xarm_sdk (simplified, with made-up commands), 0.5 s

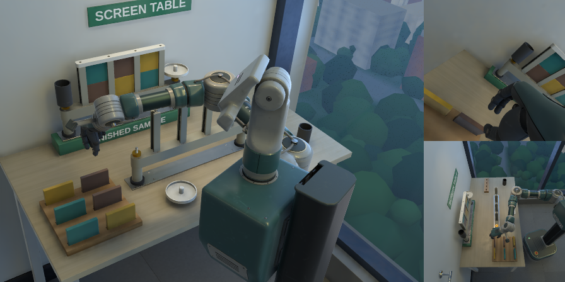R 653 -41 191, 3 -1 -100, 96 -28 3, 25, tips 15 27 124, 23 66 126, 6 67 125, -10 40 66, -22 39 60. Base. Camera -298 678 1073, 47 -67 -58, -78 -62 7
arm.set_servo_cartesian([653.1, -41.5, 190.9, 178.4, 0.0, 73.7])
arm.set_gripper_position(221)
arm.move_thumb(14.9, 26.7, 124.4)
arm.move_index(23.3, 66.3, 125.8)
arm.move_middle(6.2, 66.8, 125.1)
arm.move_ring(-10.3, 40.4, 66.1)
arm.move_little(-21.8, 38.9, 59.6)
base.move(0.0, 0.0, 0.0)

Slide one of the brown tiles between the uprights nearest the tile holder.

arm.set_servo_cartesian([670.4, -31.1, 119.9, 178.2, -0.3, 73.2])
arm.set_gripper_position(224)
arm.move_thumb(15.0, 26.3, 124.7)
arm.move_index(23.3, 66.5, 125.9)
arm.move_middle(6.2, 67.0, 125.2)
arm.move_ring(-10.4, 40.2, 65.4)
arm.move_little(-21.5, 38.9, 59.6)
base.move(0.0, -0.2, 0.0)
